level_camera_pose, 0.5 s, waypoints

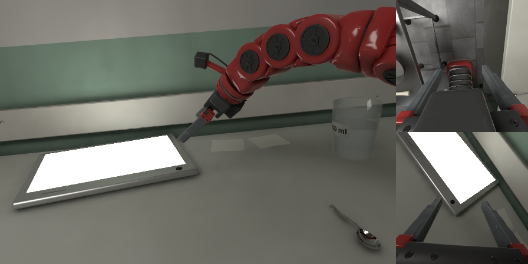R -26 200 679, -57 62 53, 44 -31 84, 80. L -139 -35 9, 0 100 0, -10 0 100, 80. Camera 341, -2 30 95, 100 7 0
R494550420443562553544469584080 L465491252500600500490500600080

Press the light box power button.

done
